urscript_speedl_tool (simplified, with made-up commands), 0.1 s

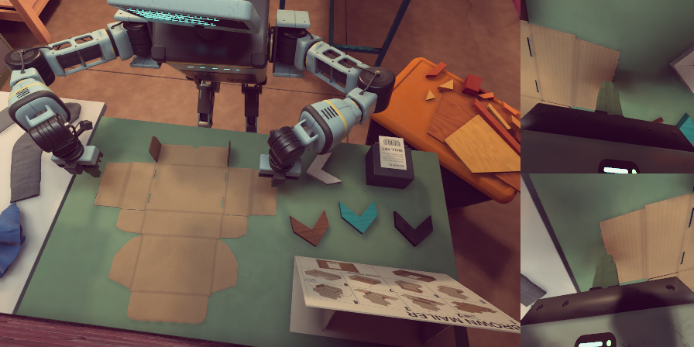R -480 855 438, 7 100 0, 100 -7 -5, 0. L 61 854 412, -7 100 1, 100 7 -5, 0. Base. Camera 899, 2 89 46, 100 -2 0

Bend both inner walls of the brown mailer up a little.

right: speedl(in_tool([-0.012, -0.031, 0.018, 0.00, 0.00, 0.00]), a=5)
right: rq_move(255)
left: speedl(in_tool([-0.018, 0.034, 0.017, 0.00, 0.00, 0.00]), a=5)
left: rq_move(255)
set_base([0.000, 0.000, 0.00])
